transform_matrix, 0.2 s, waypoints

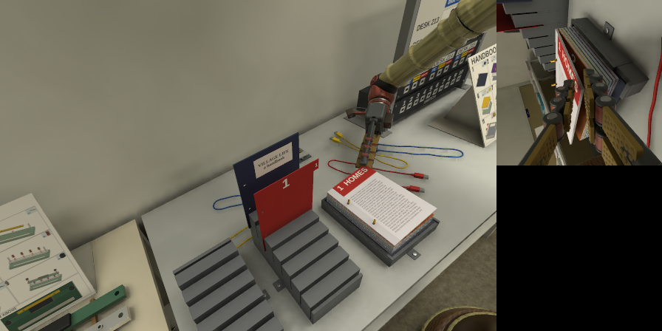R 613 134 98, -40 81 -44, 12 -43 -89, 12. Base. Camera 304 688 630, 67 -36 -65, -58 -80 -15
matrix: 0.911 0.120 -0.395 0.613 0.406 -0.431 0.806 0.134 -0.074 -0.894 -0.442 0.098; gripper: 0.012
base: 0.000 0.000 0.000

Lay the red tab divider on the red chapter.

matrix: 0.916 0.192 -0.352 0.621 0.397 -0.559 0.728 0.119 -0.057 -0.807 -0.588 0.103
